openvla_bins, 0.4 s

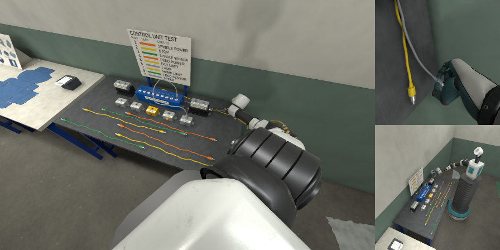R 377 -124 926, 52 44 73, -19 -78 60, 2, tips 17 34 105, 19 59 107, 6 44 63, -10 43 56, -22 41 51. Base. Head -40 55. Camera 730, 0 -57 -82

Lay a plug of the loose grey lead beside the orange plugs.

129 123 122 127 135 111 0 128 128 128 128 128 128 128 128 128 128 128 128 128 128 128 128 128 128 128 128
